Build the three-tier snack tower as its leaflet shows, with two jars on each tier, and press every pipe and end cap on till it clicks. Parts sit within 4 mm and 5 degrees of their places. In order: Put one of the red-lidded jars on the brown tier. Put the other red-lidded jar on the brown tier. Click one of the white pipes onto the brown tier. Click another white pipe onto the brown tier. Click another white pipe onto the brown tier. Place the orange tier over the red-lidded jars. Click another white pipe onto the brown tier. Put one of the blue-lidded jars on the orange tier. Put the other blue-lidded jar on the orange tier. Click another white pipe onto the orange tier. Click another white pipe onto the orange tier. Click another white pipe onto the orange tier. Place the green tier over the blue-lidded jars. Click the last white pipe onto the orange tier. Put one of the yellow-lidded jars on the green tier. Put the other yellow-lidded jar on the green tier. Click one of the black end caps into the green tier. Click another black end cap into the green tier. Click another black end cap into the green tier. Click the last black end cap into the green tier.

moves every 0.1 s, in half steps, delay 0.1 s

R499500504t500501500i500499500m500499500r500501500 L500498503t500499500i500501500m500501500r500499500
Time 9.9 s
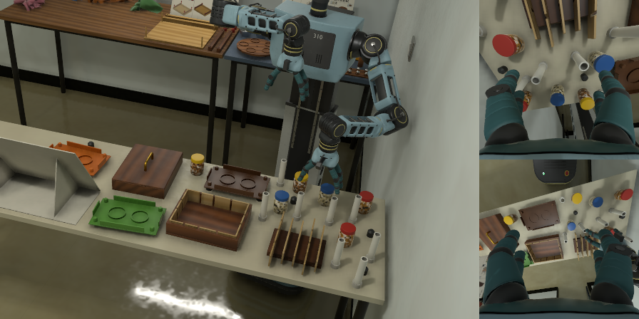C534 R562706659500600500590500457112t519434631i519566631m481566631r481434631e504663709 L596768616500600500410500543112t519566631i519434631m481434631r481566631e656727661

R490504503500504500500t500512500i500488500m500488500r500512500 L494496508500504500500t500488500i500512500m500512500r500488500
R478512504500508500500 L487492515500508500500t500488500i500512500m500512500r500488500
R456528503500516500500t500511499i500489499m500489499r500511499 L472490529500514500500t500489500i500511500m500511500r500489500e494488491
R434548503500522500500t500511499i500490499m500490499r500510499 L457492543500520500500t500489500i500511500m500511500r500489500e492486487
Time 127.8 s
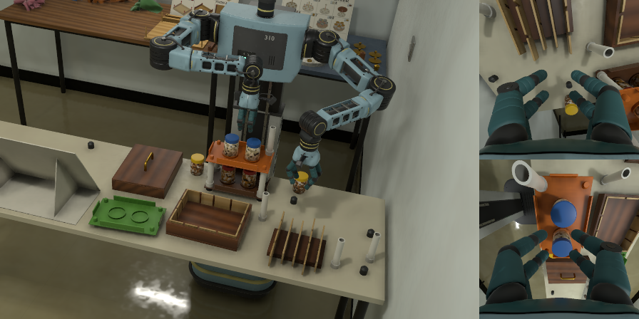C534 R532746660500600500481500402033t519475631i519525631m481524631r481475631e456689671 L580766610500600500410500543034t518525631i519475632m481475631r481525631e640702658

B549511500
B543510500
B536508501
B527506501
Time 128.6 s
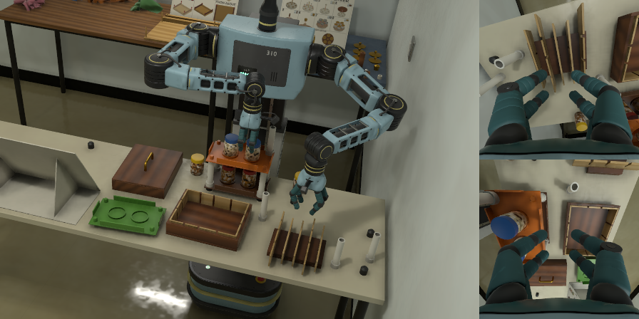C534 R532746630500600500481500402033t519475631i519525631m481524631r481475631e457689641 L581766581500600500410500543034t518525631i519475632m481475631r481525631e641702629

hold
hold
hold
R506508492 L511496495
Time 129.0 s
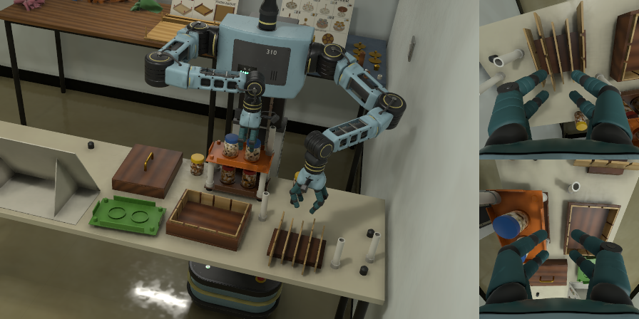C534 R532745631500600500482500402033t519475631i519525631m481524631r481475631e457689641 L581766581500600500410500543034t518525631i519475632m481475631r481525631e640702629

R514518488 L527494492
R527540475 L553498481
R537564465 L575508470
R547586454 L596522457
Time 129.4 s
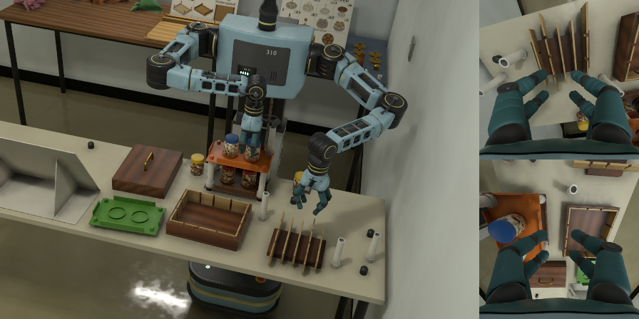C534 R535749628499600500481500402033t519475631i519525631m481524631r481475631e461692640 L586765579499600500410500543034t518525631i519475632m481475631r481525631e643701631

R550600450 L605530454
R548602453 L605536454
R541596458 L596534460
R531578470497498498500 L575532470
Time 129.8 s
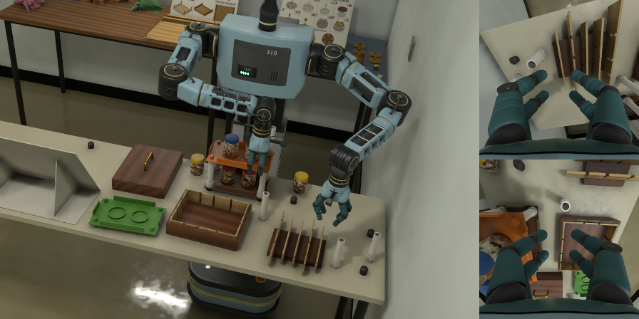C534 R544765619499600501481501402033t519475631i519525631m481524631r481475631e472700638 L603771571499600501410499543034t518525631i519475632m481475631r481525631e646701634

R519560479e533526501 L551528480
R510536490e519512501 L527518490
hold
L502502501500500497500
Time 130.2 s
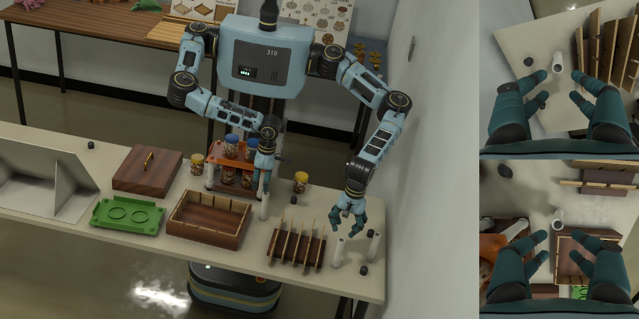C534 R547775616500600500482500402033t519475631i519525631m481524631r481475631e476703639 L612775567499600500410499543034t518525631i519475632m481475631r481525631e646702634

hold
hold
hold
R498510506 L498508506
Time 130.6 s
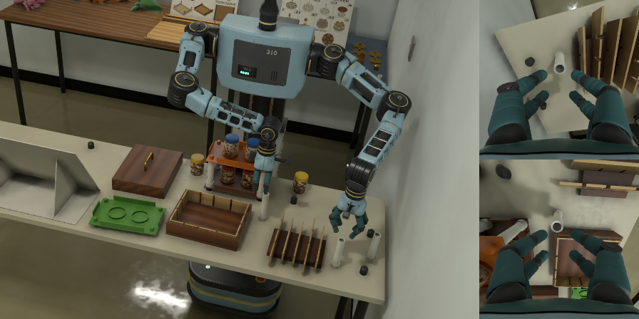C534 R547775616500600500482500402033t519475631i519525631m481524631r481475631e476703639 L612775567500600500410500543034t518525631i519475632m481475631r481525631e646702634

R500524510 L499522509499500502500
R500544510 L500544510
R500562507 L501562506
R499582504 L500580503
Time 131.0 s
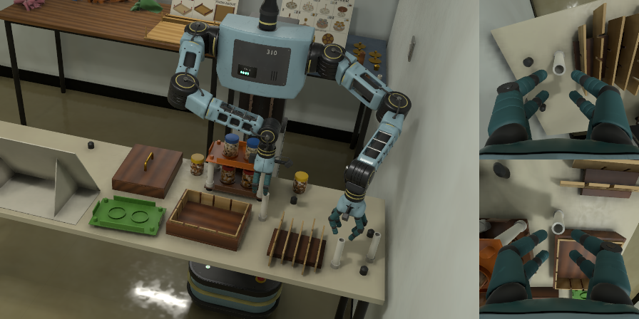C534 R547780617500600500482500402033t519475631i519525631m481524631r481475631e477706639 L612780568500600500409500543034t518525631i519475632m481475631r481525631e645704634

R498596503 L499592502
R498594503 L498592503
R498586503e524538514 L498584503
R498566503 L498566503
